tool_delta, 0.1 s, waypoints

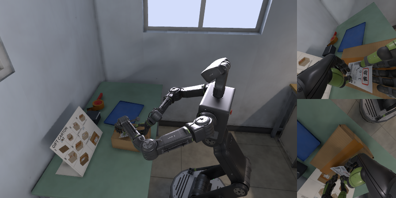R -115 1012 1084, -95 27 13, 26 96 -5, 16, tips 15 31 124, 22 63 126, 4 62 125, -12 63 121, -28 65 109. L -196 1035 1079, -1 100 1, 37 1 -93, 10, tips 15 -34 125, 21 -59 125, 4 -59 125, -12 -60 122, -28 -62 109. Base. Camera 1177, -1 57 82, 100 1 0

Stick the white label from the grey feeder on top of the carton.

R499515495499501500501t500500500i499499499m500500500r500500500l500499500 L502501509499500500500t500500500i500500500m500500500r500500500l500500500 B500500500
